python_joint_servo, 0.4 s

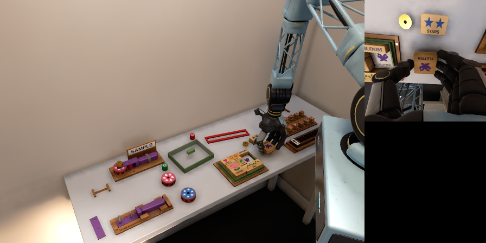R joints 63 64 -2 112 9 4 55, 286 -498 48, -2 -1 -100, -61 -79 2, 52, tips 0 -39 176, 30 36 178, 0 36 178, -30 36 178. Torso joints 777. Base. Camera 302 582 915, 29 -76 -59, -94 -35 0
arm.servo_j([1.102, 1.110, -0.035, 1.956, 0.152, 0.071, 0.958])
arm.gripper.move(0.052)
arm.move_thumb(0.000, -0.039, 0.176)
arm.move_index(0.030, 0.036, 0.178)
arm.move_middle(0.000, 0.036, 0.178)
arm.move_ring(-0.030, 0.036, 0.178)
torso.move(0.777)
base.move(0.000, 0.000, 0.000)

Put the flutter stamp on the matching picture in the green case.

arm.servo_j([1.116, 1.055, -0.013, 1.996, -0.042, 0.080, 0.738])
arm.gripper.move(0.037)
arm.move_thumb(0.000, -0.031, 0.175)
arm.move_index(0.030, 0.033, 0.178)
arm.move_middle(0.000, 0.032, 0.177)
arm.move_ring(-0.030, 0.032, 0.177)
